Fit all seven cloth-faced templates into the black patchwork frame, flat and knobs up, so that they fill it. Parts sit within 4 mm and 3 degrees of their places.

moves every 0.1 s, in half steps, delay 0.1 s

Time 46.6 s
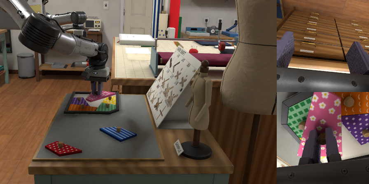C517 R458594557500600500400500507013e424524486 L408572713500600500492500600094e338536754

R479514562500442500500
R483526554500454500500
R486538541502468502500
R492538521502484502500
R499530506500494500500
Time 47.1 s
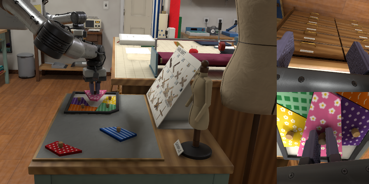C517 R453600572500600500408500460013e432530496 L408572713500600500492500600094e338536754

R500516498
hold
R500500500
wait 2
R500502500500502500500
R500506500
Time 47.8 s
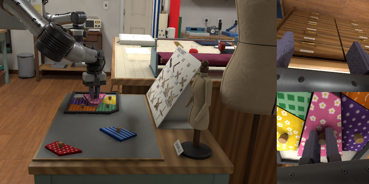C517 R453604573500600500409500458013e432532498 L408572713500600500492500600094e338536754

R500510502
R500510500
R502510496
R501508494
R501506494
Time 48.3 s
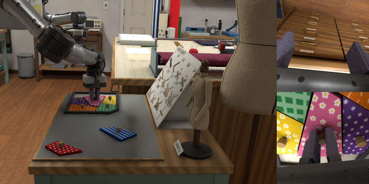C517 R453607572500600500409500458013e432533498 L408572713500600500492500600094e338536754

R502506496
R500504498
hold
hold
R500500500500500500518
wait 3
